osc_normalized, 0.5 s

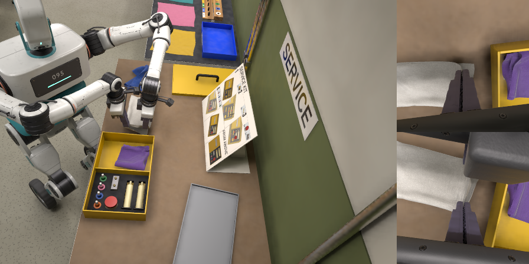R 349 148 51, 7 15 -99, 68 -73 -6, 2. L 415 202 51, -11 -1 -99, 67 -74 -7, 2. Base. Camera 1080 -416 1131, -34 54 -77, 75 65 13

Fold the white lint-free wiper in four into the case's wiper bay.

[-0.001, 0.000, 0.019, 0.000, 0.000, 0.000, 1.00, -0.002, 0.004, 0.018, 0.000, 0.000, 0.000, 1.00, 0.000, 0.000, 0.000]
